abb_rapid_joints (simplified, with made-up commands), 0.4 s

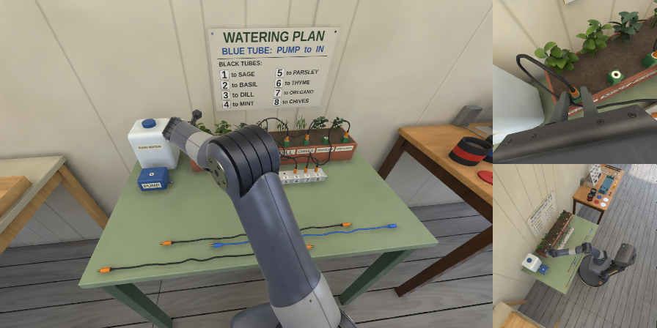R joints -32 46 57 -41 49 62, 694 265 144, 70 -15 -70, -19 -98 2, 25. Torso joints 375. Base. Head -6 41. Camera 25 146 609, 75 -8 -66, -10 -100 0
MoveAbsJ [-31.8,45.9,57.0,-40.8,48.7,61.9], v10, fine, tool0;
g_MoveTo 24.7;
Set_torso [375.2];
Set_base [0.0,0.0,0.0];
Set_head [-5.7,41.2];

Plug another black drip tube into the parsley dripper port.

MoveAbsJ [-33.9,41.1,60.2,-40.8,51.2,62.5], v150, fine, tool0;
Set_base [0.1,0.0,0.0];
